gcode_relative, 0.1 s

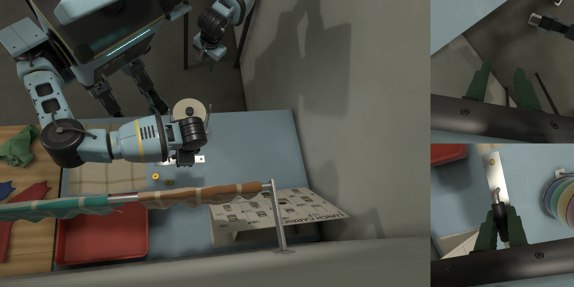R 532 -110 227, -13 -15 -98, -79 61 1, 15. L 332 206 251, 0 0 -100, -99 -13 0, 34. Base. Camera 762 -284 1106, -20 32 -93, 69 72 10

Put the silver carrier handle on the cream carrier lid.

T1 G91 G1 X-8.1 Y12.2 Z13.2 A0.0 B-0.1 C0.5 S0.0
